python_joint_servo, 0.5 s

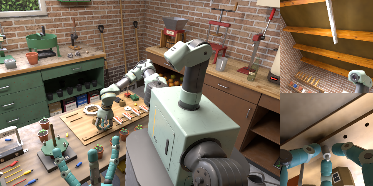R joints 96 106 -123 128 -141 77 -136, 247 -509 41, 15 -10 -98, 81 -56 18, 20, tips 0 -18 147, 16 9 147, -16 9 147. L joints 15 22 -10 135 -30 34 -88, 340 115 475, 5 -56 82, -6 82 57, 142, tips 0 82 147, 71 -41 147, -71 -41 147. Torso joints 400. Base. Camera 340 469 813, -27 -84 -48, -96 28 5
right.servo_j([1.671, 1.842, -2.150, 2.243, -2.458, 1.341, -2.379])
right.gripper.move(0.020)
right.move_thumb(0.000, -0.018, 0.147)
right.move_index(0.016, 0.009, 0.147)
right.move_middle(-0.016, 0.009, 0.147)
left.servo_j([0.261, 0.388, -0.170, 2.352, -0.519, 0.601, -1.544])
left.gripper.move(0.142)
left.move_thumb(0.000, 0.082, 0.147)
left.move_index(0.071, -0.041, 0.147)
left.move_middle(-0.071, -0.041, 0.147)
torso.move(0.400)
base.move(0.000, 0.000, 0.000)

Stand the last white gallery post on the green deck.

right.servo_j([1.669, 1.840, -2.154, 2.241, -2.459, 1.334, -2.374])
right.gripper.move(0.008)
right.move_thumb(0.000, -0.011, 0.147)
right.move_index(0.010, 0.006, 0.147)
right.move_middle(-0.010, 0.006, 0.147)
left.servo_j([0.260, 0.387, -0.170, 2.352, -0.520, 0.604, -1.546])
